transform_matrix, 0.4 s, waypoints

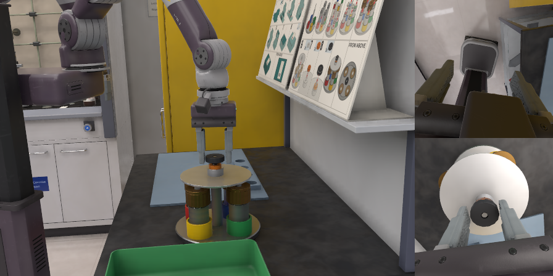R -127 -611 176, 0 1 -100, -22 98 1, 48. L 412 4 232, 0 0 -100, 0 -100 0, 94. Base. Camera -1024 -873 442, 93 29 -23, 29 -96 -4
right matrix: -0.975 -0.220 0.005 -0.127 -0.220 0.975 0.007 -0.611 -0.006 0.006 -1.000 0.176; gripper: 0.048
left matrix: 1.000 0.000 -0.001 0.412 0.000 -1.000 0.002 0.004 -0.001 -0.002 -1.000 0.232; gripper: 0.094
base: 0.000 0.000 0.000

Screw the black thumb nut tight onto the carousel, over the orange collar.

right matrix: -0.627 -0.779 0.001 -0.127 -0.779 0.627 0.002 -0.611 -0.002 0.000 -1.000 0.177; gripper: 0.008
